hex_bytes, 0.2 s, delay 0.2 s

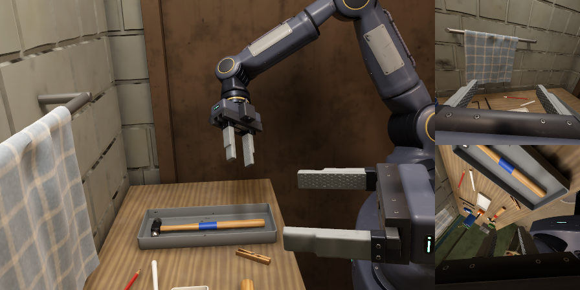R 32 302 770, 2 66 -75, 75 48 44, 40. L 79 198 361, -95 7 30, 29 -4 95, 110. Camera 468, -2 33 94, 100 5 0

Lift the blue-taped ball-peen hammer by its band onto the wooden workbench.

8857E98826B19775FCA307FE7FB800800800800000
